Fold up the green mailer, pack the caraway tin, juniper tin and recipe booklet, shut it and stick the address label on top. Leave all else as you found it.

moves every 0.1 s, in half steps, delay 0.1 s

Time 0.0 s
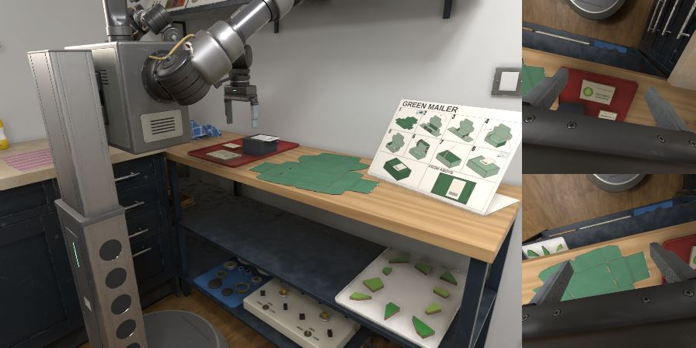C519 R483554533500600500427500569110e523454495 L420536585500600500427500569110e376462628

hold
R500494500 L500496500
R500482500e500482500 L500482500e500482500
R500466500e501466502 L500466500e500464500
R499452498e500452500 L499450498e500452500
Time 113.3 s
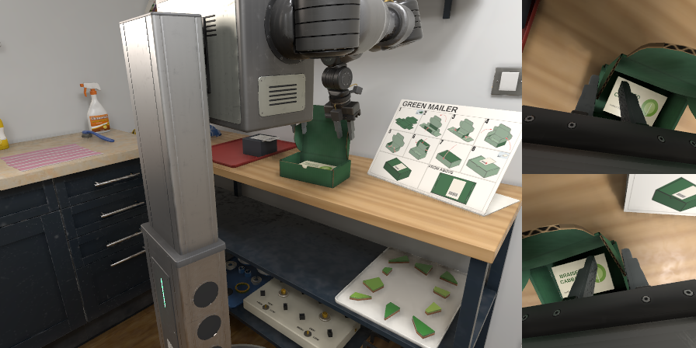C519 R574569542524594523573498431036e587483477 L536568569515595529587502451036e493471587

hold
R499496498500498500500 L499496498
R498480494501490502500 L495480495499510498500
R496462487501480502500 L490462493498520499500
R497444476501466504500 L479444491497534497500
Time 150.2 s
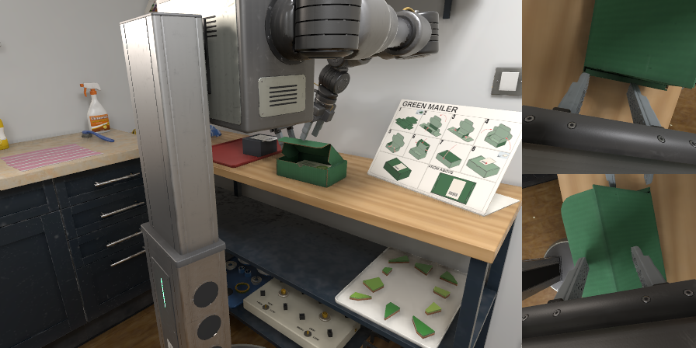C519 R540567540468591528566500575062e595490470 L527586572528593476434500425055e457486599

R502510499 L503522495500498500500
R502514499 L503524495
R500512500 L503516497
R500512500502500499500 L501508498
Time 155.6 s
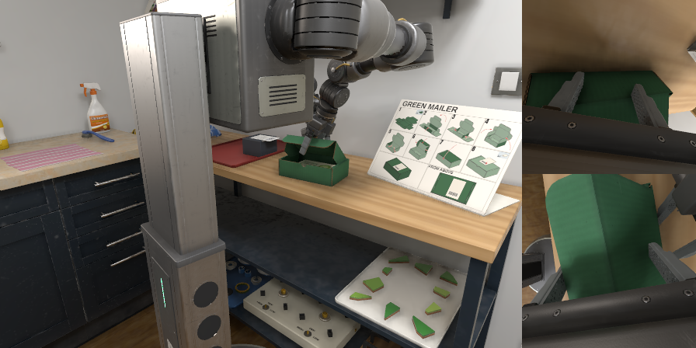C519 R543579544472590533559488580107e593497471 L557595567515590459575463445069e492502588

R507516509526502482500
R507510509522500483490
R503516503515500487490
R503510503510500493490 L501500502
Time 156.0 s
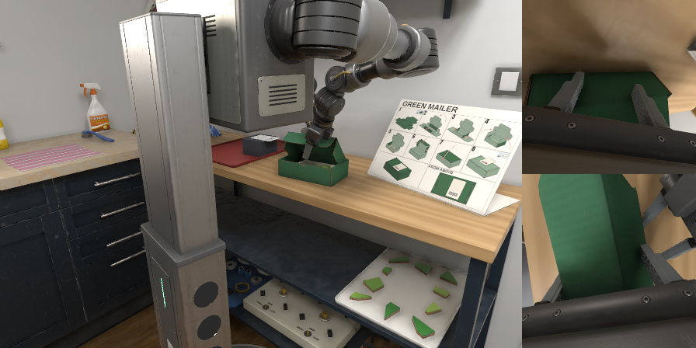C519 R545581546484585550556467576086e595500468 L557595567515590459575463445069e492502588

R501504502505500496487
hold
hold
hold
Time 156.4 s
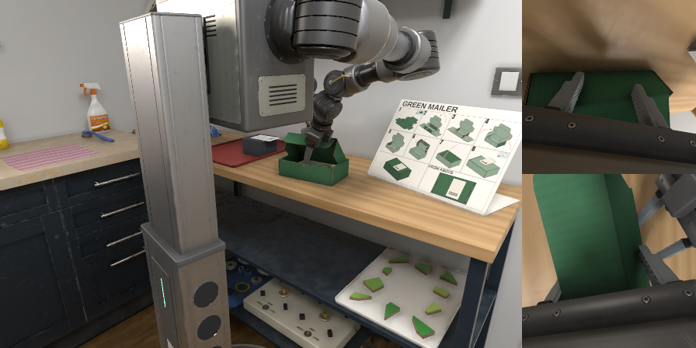C519 R545582547489583555554459573080e595501468 L557595567514590459575463445069e492502588

hold
R497506497495498505490
hold
hold
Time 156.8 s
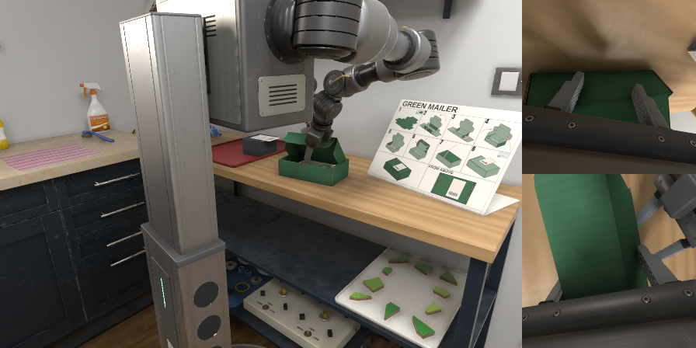C519 R546582547489582556554458573077e595501468 L557595567514590459575463445069e492502588

R495508495494500508494
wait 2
R498500494497500503516
R500492494499500502528
R499474498492500509500
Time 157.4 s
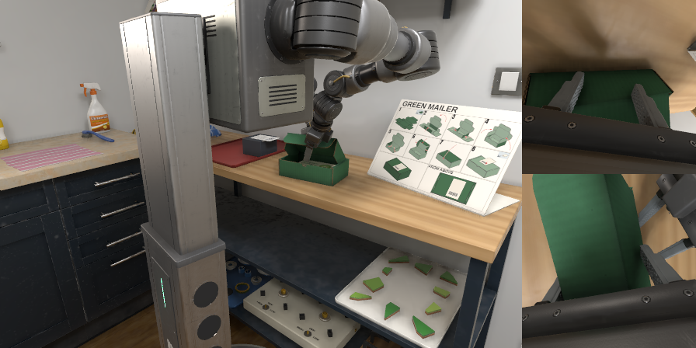C519 R545582546489583555554459573092e595502468 L557595567514590459575463445069e492502588

R495468497480500518504
R487464491471500523500
R484462482467500524500
R481458478467500524500
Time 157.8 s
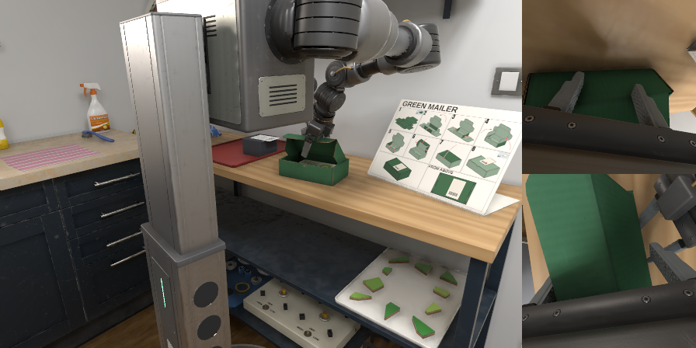C519 R545576546481587546557472577109e595496469 L557594567514590459575463445069e492502588

R483454478465500524473
R484456473460498522500
R485458469457498518460
R482470468462498513460
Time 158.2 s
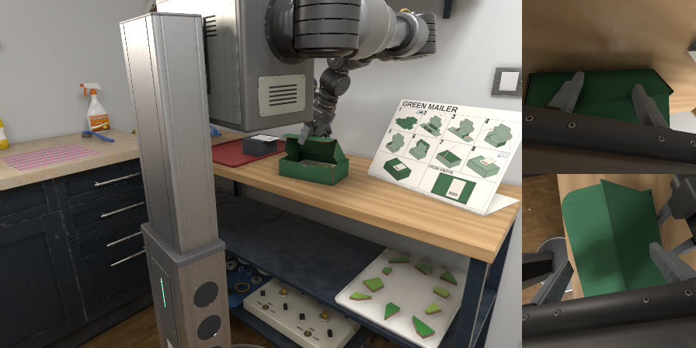C519 R541568541467591524559500580109e593490472 L557595567514590459575463445069e492502588

R482480466467498509460
R481490464475498507500
R482494466479500508500
R482498466481498507460
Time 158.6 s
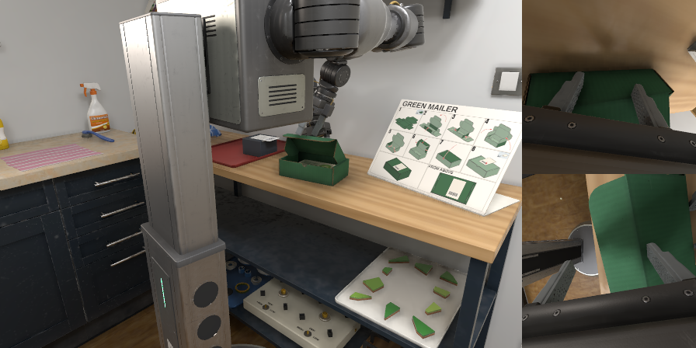C519 R538563534460591503558523578095e588485476 L557595567515590459575463445069e492502588

R482500468483498507460
R488500479488498503460
R493500491494500502460
R499500498498500501462
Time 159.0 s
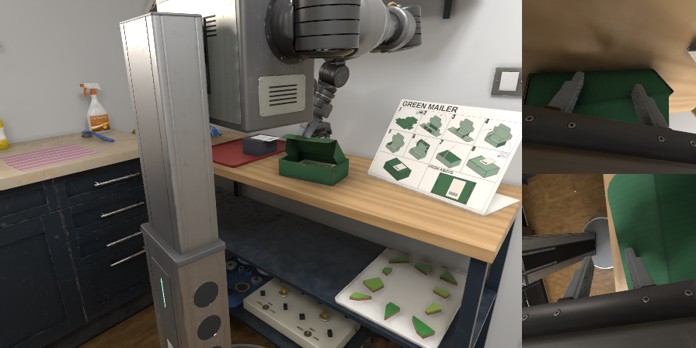C519 R534563528456589493556534576038e587486477 L557595567514590459575463445069e492502588

hold
hold
R500502500
R497514497498500501500
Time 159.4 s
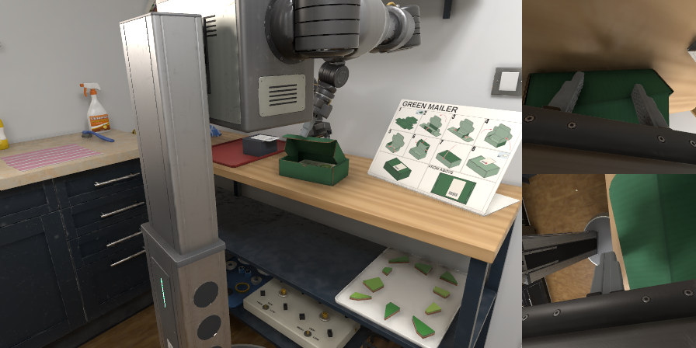C519 R534563528455589492556535575000e587486477 L557595567514590459575463445069e492502588

R494528493495500504500
R493536491
R496532493
R498518494
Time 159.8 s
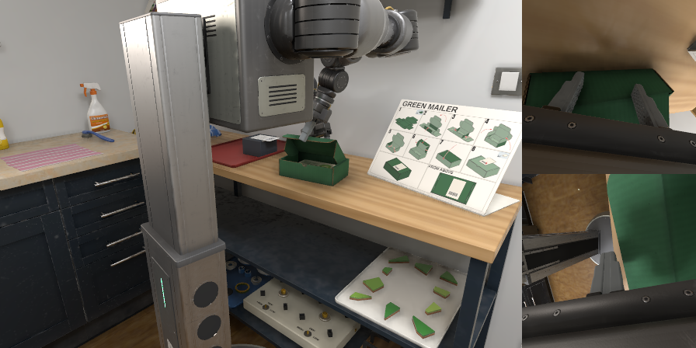C519 R534566528454588490555537575000e586489478 L557595567515590459575463445069e492502588

R499506498
hold
R498500501
hold
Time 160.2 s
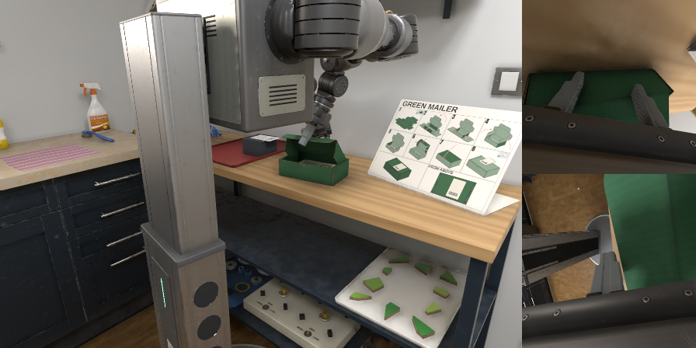C519 R533570527454588490555537575000e586491477 L557595567514590459575463445069e492502588

R501498502497500503500
R504494505491500507500
R507494510491500507500
R507498510493500504500
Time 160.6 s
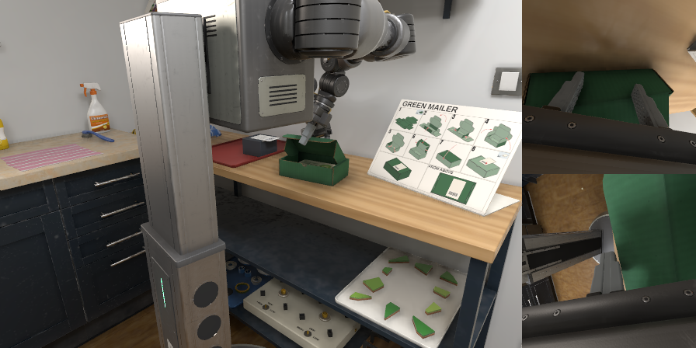C519 R534569528452586487554541573000e585491478 L557595567514590459575463445069e492502588

R506508507498500501500
R503520503505500496500
R502532501510500493500
R502538501512500490500
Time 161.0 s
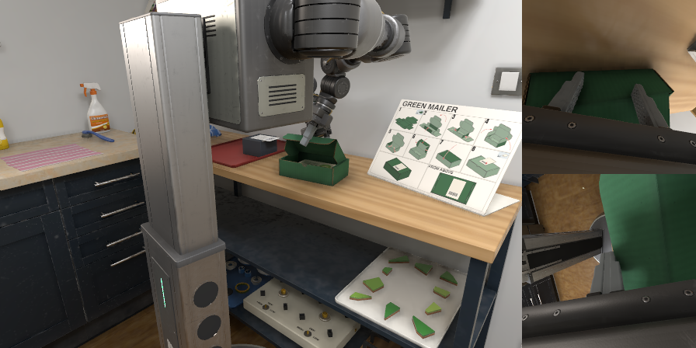C519 R534572529452587487554541574000e582491480 L557595567515590459575463445069e492502588

R505538505514500490500
R509538510517500487500
R510536512521500486500
R512532513520500484500
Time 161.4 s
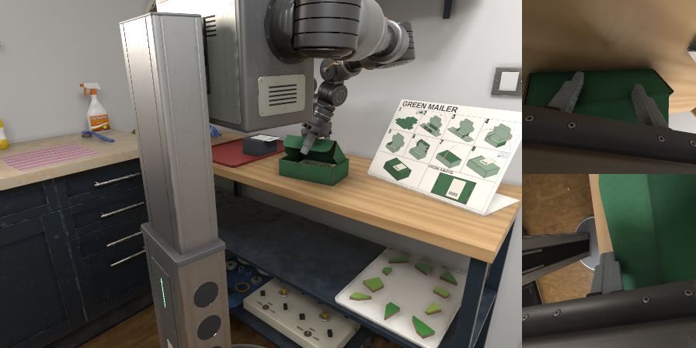C519 R535579530459591496557529577000e585495478 L557595567515590459575463445069e492502588

R513526515521502486500
R513520517519502486500
R513514517518500489500
R511510516514500490500
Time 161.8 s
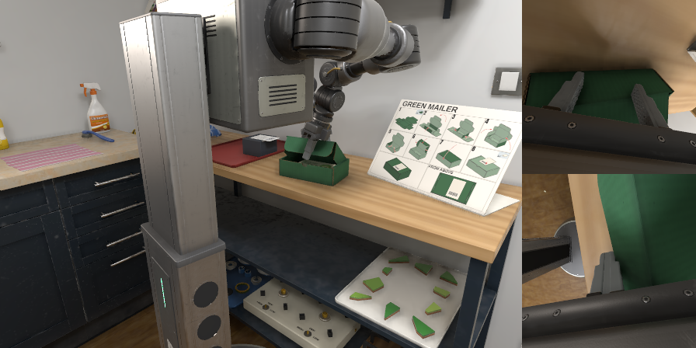C519 R538584533468594509559513580000e587497476 L557595567515590459575463445069e492502588

R507506510510500493500
hold
R502500501501500498500
hold
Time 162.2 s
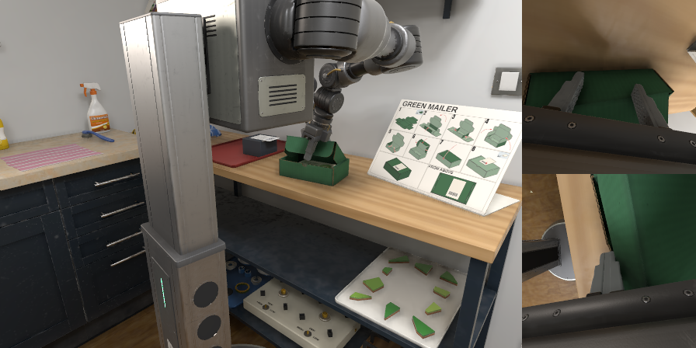C519 R539585535471595515559505580000e588498475 L557595567515590459575463445069e492502588

hold
R503504495503498497510
R507508488507496496514
R512514484509496493500
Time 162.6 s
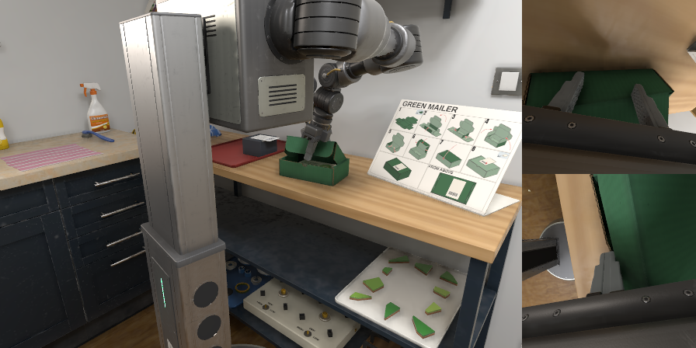C519 R539586534473595516559503581001e588497475 L557595567515590459575463445069e492502588

R515514487510498493500 L499500498
R512514492510500493500
R509512495509500493500
R504514499507500496500
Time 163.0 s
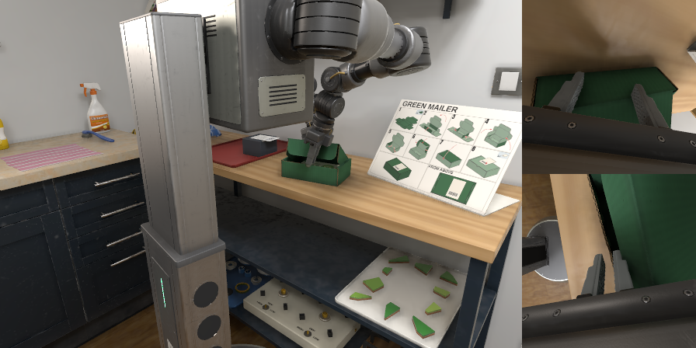C519 R542588532477595522558495582013e592499472 L557595567515590459575463445069e492502588

R502514499505500496500
R502516499505500496500
R502514499507500496500
R500510500507500496500
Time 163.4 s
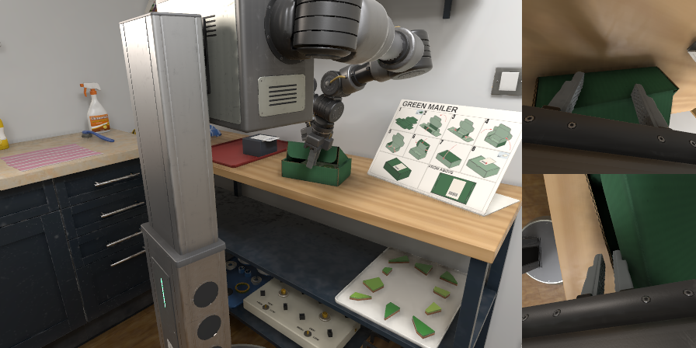C519 R542591532480595525557491581013e592501471 L557595567515590459575463445069e492502588

R499504498505500496500 L500498500500500500487
L495484504
L488468510502498499469
L479450512
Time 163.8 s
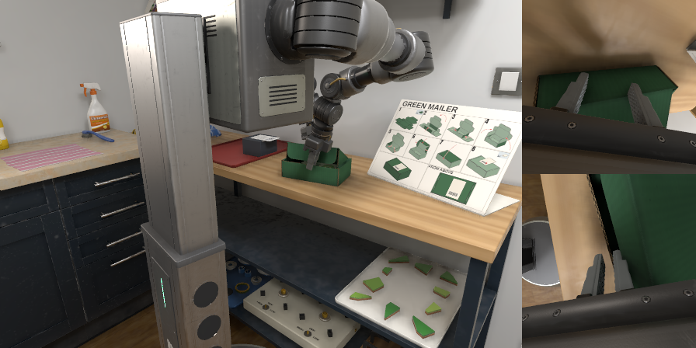C519 R542592532482594528557487581013e593502470 L557593567515590459575463446051e491502588

L471442508504498501479
L460440499504498501500
L452446487504498501489
L448458477
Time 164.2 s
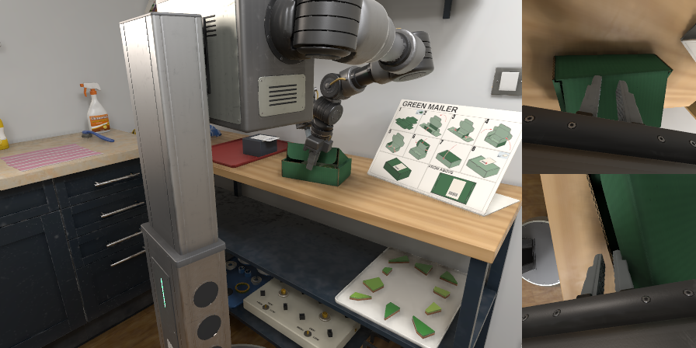C519 R542592532482594528557487581013e593502470 L550582568516591462576464446016e483495593

L451472473502500501500
L461492474
L474506476
L487508485
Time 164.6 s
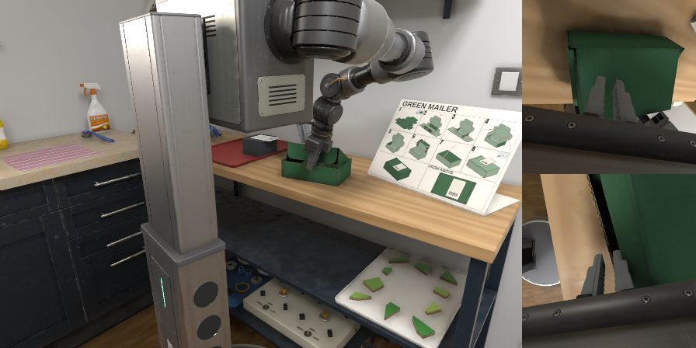C519 R542592532482594528557487581014e593502470 L541577563515592464576466445013e474492596

hold
hold
L499506496500490500500
L500514492500484500500
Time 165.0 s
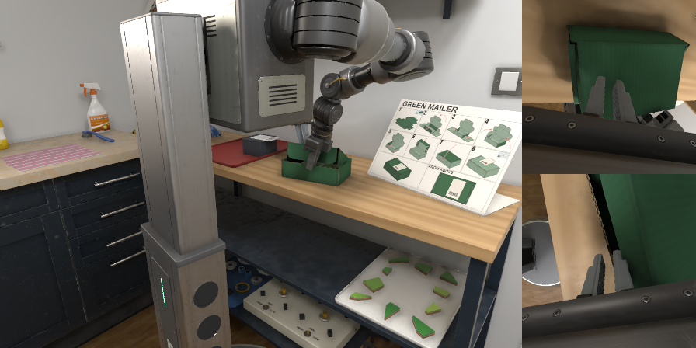C519 R542592532482594528557487581013e593502470 L540578562515592464577466446013e472493596

L497516490500486500500
L498512492
L498510494
L498512494e502502499
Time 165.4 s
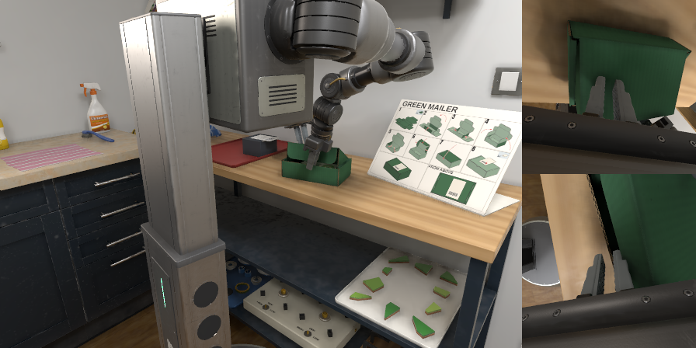C519 R542592532482594528557487581013e593502470 L540581560518592465581466452013e471495596

L496514495e502500499
L498514494
L498514494
hold
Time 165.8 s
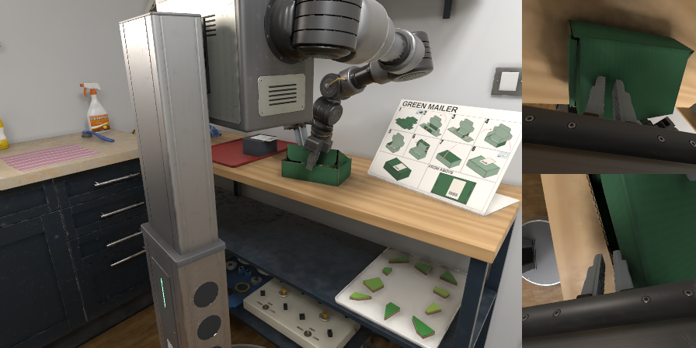C519 R542592532482594528557487581013e593502470 L539582560518592465581466452013e471495596

R500490500
R499482498
R496474495
R495470491
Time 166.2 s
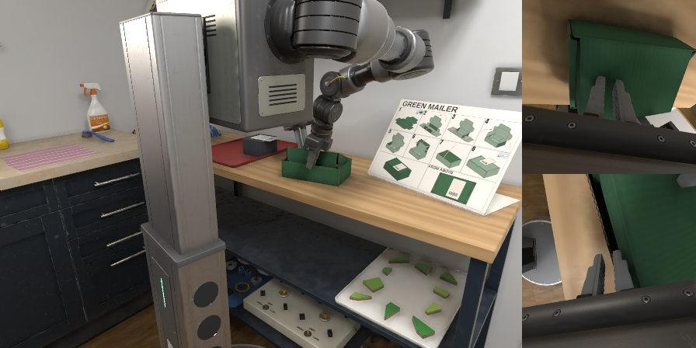C519 R542590531482594528557487581013e593501470 L539583560518592465581466452013e471495596

R496464478
R499462469
R500468465
R499474469
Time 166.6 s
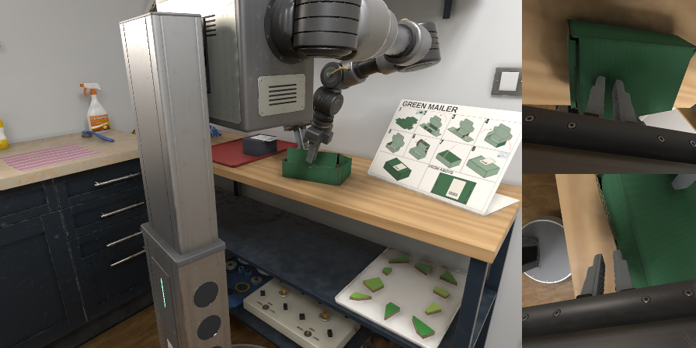C519 R541583527482594528557487581014e595497469 L539583560518592465581466452013e471495596

R501484481
R500494494500500500500
hold
hold
L499508498500496500500
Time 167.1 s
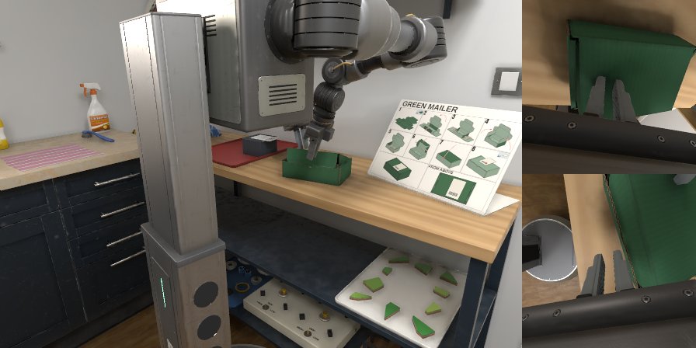C519 R541581524482594529557486581014e598494467 L539583560518592465581466452013e471495596

R499500498 L498514492500494500500
L490516478500494500500
L482514466
L484514471
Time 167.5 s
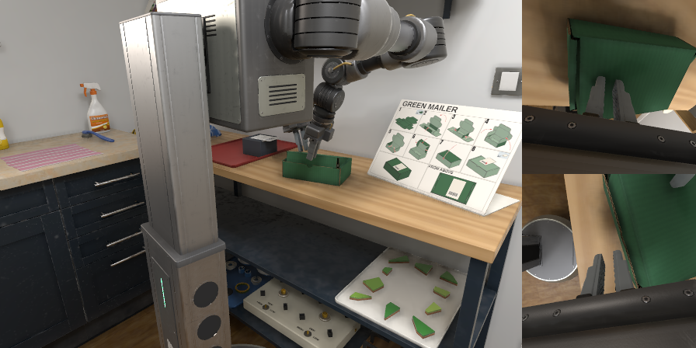C519 R541581524482594529557487581014e598494467 L539585558519592465582466454013e470497596

L492516486
L497516497
L499514498
hold
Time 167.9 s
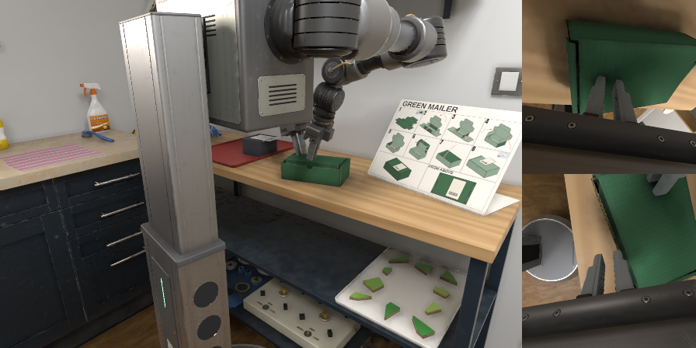C519 R541581524482594529557486581014e598494467 L537587554519592466582466455013e469499596

hold
hold
L500506500
hold
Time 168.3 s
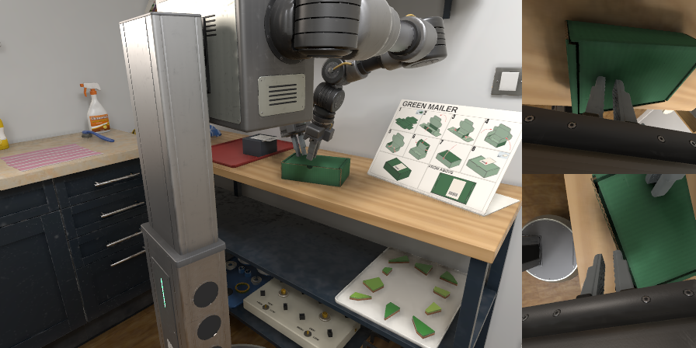C519 R541581524482594529557486581014e598494467 L537588554519592466582466455013e470499596

L500506500
hold
L500502500
L500498500
L500494500
L500490500
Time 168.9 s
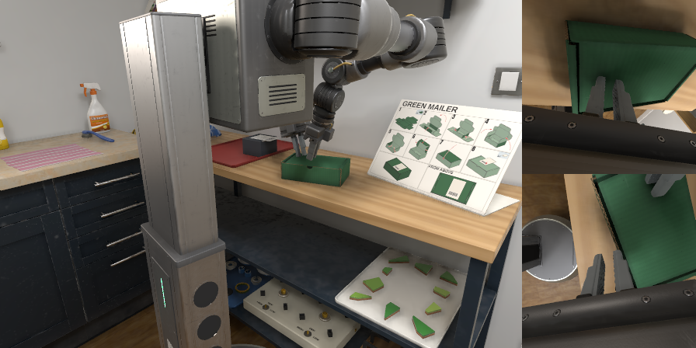C519 R541581524482594529557486581014e598494467 L537588554519592466582466455013e470500596

L500488500
L500484500
L500480500
L500474500
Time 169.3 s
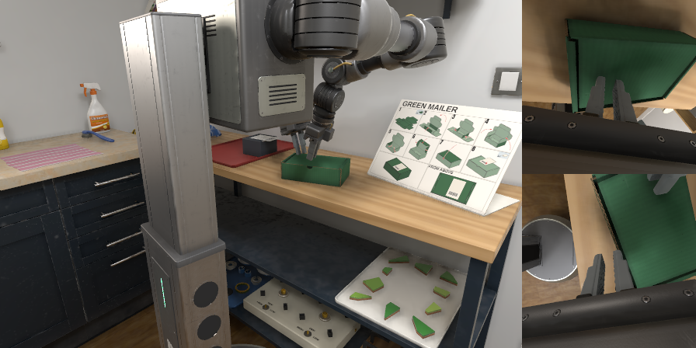C519 R541581524482594529557486581014e598494467 L537585554519592465582466455013e469498596

L500472500
L500472500
L499482498
hold
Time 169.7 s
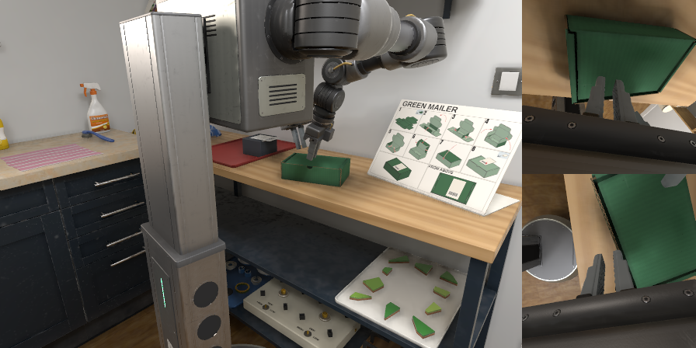C519 R541581524482594529557486581014e598494467 L537580554519592466582466455013e468495597

hold
L500500500
hold
R510498491500502500500 L508498506504492501500
R528494473501504502500 L523496516512478499500
R550490450504506505500 L541492528522462496504
